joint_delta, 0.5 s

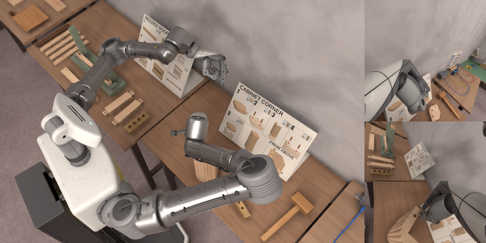R joints 102 49 -110 137 41 -42 80, 475 12 338, -4 -4 -100, 60 80 -6, 0, tips 17 41 135, 17 63 136, 7 47 73, -11 45 65. L joints 57 53 -35 119 76 -57 75, 627 48 519, -19 -74 -64, -97 25 0, 0, tips 22 -47 87, 19 -51 134, 7 -47 80, -11 -43 72. Torso joints 834. Camera 145 -606 1572, 21 48 -85, 83 -55 -10

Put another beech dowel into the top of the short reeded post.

R425518517517376467531500t501505499i501495499m500500500r500500500 L500500500500499500500500t500500501i500499501m500500500r500500500
